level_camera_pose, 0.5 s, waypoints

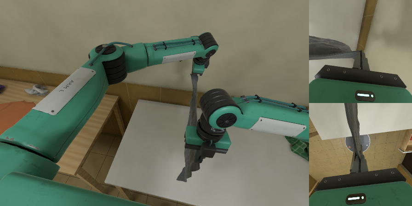R 139 437 174, -3 99 -15, 99 1 -15, 3. L 209 411 616, 5 90 44, 15 -44 89, 3. Base. Head 12 46. Camera 1704, 0 72 69, 100 0 0
R535609294497599485599501485003 L552603404505590544515456589003 B500500500 E500500

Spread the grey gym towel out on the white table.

R537605293496598481599500484004 L554605404507590543514456589004 E499500
